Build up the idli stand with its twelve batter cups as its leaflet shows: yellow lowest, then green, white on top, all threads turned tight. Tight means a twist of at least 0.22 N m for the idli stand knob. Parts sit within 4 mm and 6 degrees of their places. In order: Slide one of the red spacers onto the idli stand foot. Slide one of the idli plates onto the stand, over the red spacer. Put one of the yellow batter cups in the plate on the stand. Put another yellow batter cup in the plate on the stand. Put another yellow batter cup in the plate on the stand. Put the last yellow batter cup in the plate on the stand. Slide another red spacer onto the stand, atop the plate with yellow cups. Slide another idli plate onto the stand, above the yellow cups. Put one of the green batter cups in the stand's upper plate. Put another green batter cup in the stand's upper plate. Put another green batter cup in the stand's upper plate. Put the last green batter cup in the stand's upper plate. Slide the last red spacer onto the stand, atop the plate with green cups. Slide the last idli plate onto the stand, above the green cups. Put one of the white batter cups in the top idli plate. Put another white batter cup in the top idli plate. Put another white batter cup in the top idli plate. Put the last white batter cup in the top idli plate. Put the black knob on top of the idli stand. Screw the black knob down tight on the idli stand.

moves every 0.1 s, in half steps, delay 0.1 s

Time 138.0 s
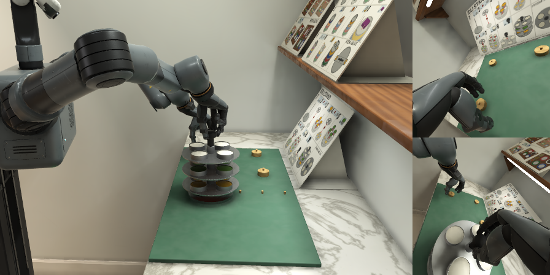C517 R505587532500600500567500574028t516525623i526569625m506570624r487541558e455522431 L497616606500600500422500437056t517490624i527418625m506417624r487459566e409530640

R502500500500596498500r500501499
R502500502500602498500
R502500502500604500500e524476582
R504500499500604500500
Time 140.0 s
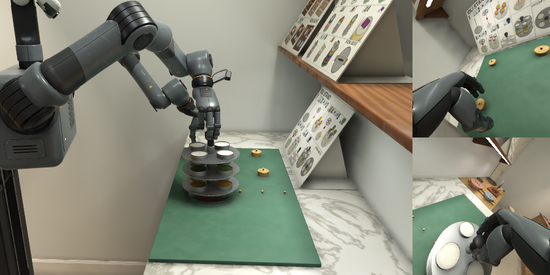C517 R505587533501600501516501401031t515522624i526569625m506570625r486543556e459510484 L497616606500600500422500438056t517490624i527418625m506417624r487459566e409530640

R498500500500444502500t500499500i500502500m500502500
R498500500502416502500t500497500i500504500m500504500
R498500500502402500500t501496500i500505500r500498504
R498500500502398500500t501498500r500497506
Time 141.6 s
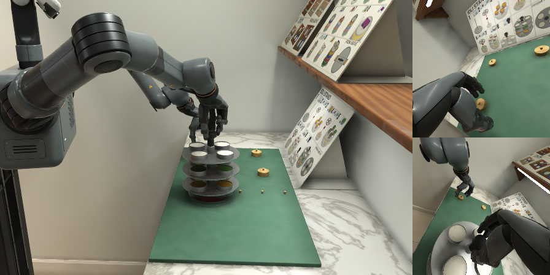C517 R505587533500600501539499592040t517519624i526575625m506575625r487540567e454515434 L497616606500600500422500437056t517490624i527418625m506417624r487459566e409530640

R501500496502416500500e545596506
R502500498500404500500
R502500502500398500500
R500500502500396502500
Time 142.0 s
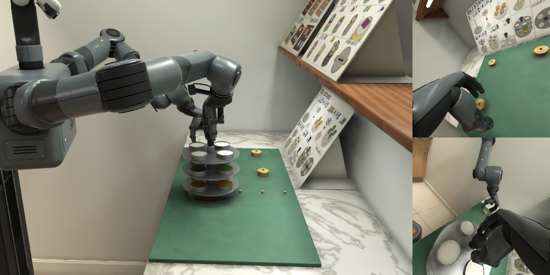C517 R505587531501600501474499597040t517519624i526575625m506575625r487540567e463534435 L497616606500600500422500438056t517490624i527418625m506417624r487459566e409530640

R500500502500396500500e539534591
R502500500500400500500
R500500500498422500500e520506584
R500500500496450499500
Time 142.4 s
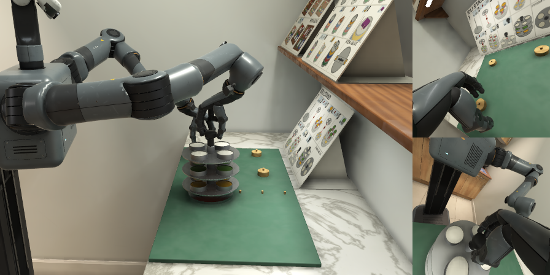C517 R506587532499600503415498553040t517519624i526575625m506575625r487540567e471543453 L497616606500600500422500437056t517490624i527418625m506417624r487459566e409530640

R500498500495474497500e502488532
hold
hold
hold
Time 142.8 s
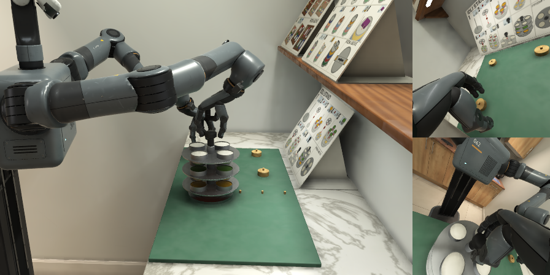C517 R505587532500600501408500538040t517519624i526575625m506575625r487540567e472541461 L497616606500600500422500438056t517490624i527418625m506417624r487459566e409530640

hold
hold
R496500501t500505500i499495500m500495500
R496500499500504500500t500511500i499489500m500489500
R498500498500518500500t500505499i500498499m500498499
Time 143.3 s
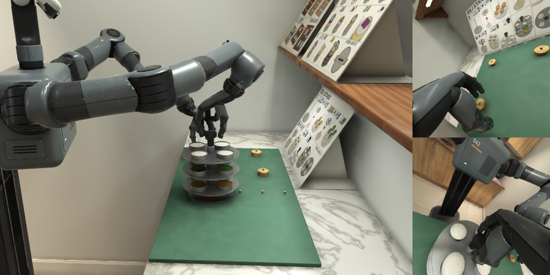C517 R505587532500600501408500538038t517520624i526574625m506574625r487540567e472541460 L497616606500600500422500438056t517490624i527418625m506417624r487459566e409530640

R500500498500534500500t501509498i500496499m500497498r500500498
R500500498500564500500t502516496i500493498m500494497r500500497e487488439
R500500498500590500500t502517496m500492498r500500497
R498498498500600500500t502517496i499490498m500491498r500500497e465470410
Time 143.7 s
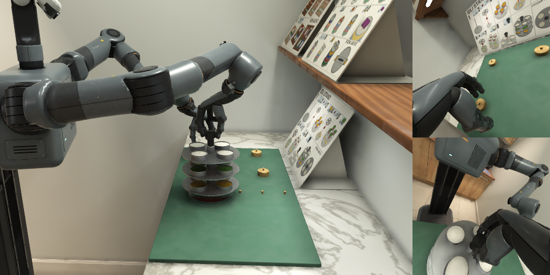C517 R505587532500600500422500562029t517525623i526570624m506570624r487540565e471540452 L497616606500600500422500438056t517490624i527418625m506417624r487459566e409530640

R498498500502602500500r500500497
R498500500502602500500m500491497r500500497
R498500500502598500500r500500497e455444450
R500500500500590500500
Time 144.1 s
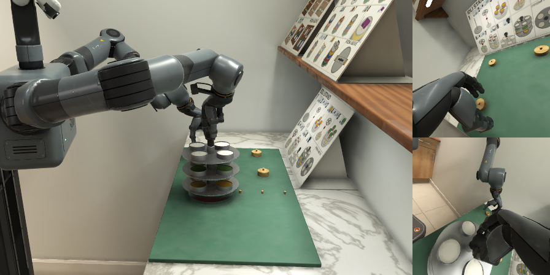C517 R505587532500600500487500599028t516525623i526570625m506569624r487540561e463533435 L497616606500600500422500438056t517490624i527418625m506417624r487459566e409530640

R500500500500582498500r500501497e466440489
R500500502500576498500
R500500502502576498500
R500500502502576498500r500501499e492472513
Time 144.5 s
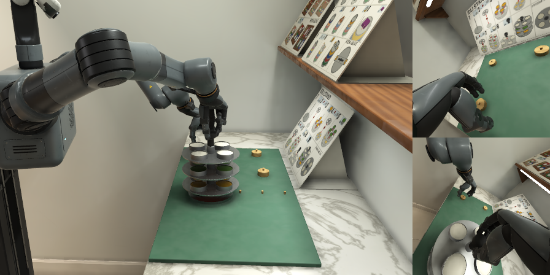C517 R505587532500600500548500588028t516525623i526570625m506569624r487541558e455521432 L497616606500600500422500437056t517490624i527418625m506417624r487459566e409530640

R500500502500582500500
R500500502500594500500
R502500502500600498500e519476564
R502500502500602498500
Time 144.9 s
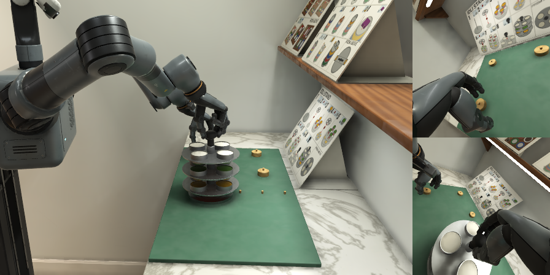C517 R504587532500600501590500543028t516525623i526570625m506569624r487542557e456516437 L497616606500600500422500438056t517490624i527418625m506417624r487459566e409530640

R502500502500604498500e519476594
R504500501500606500500
R504500501498604500500e514492601
R504500501498604500500t504518495i499492498m500493498r500501500
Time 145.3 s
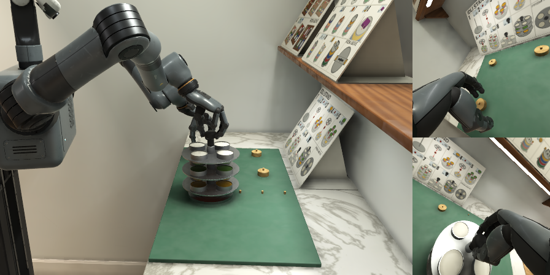C517 R505587533500600502595500467028t516524623i526569625m506569624r487542557e460511455 L497616606500600500422500437056t517490624i527418625m506417624r487459566e409530640

R504500501498604500500
R504500499498604500500e502508589
R504500499498588500500e487492583
R504500499500562500500e482486561
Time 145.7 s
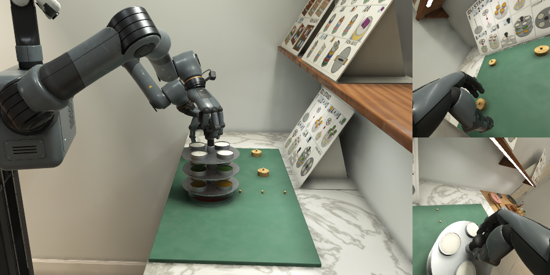C517 R505587533501600501544501410028t516524623i525569624m506569624r486543557e462512475 L497616606500600500422500437056t517490624i527418625m506417624r487459566e409530640

R504500499502536502500
Re494498517
R504500499500504502500
hold
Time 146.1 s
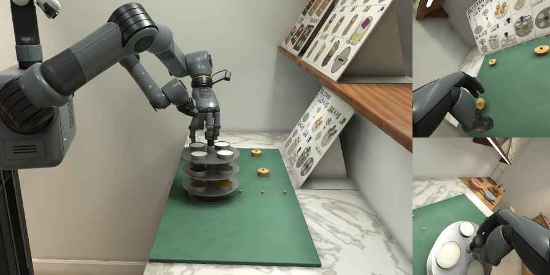C517 R505587533501600501515501401028t515524623i526569624m506569624r486543557e459511483 L497616606500600500422500437056t517490624i527418625m506417624r487459566e409530640

hold
R502498500500498502500t503509498i500496499m500496499
R504498499500496502500t500499500i500499500m500499500e492490503
R504498499502484502500i500501500m500501500e484478502
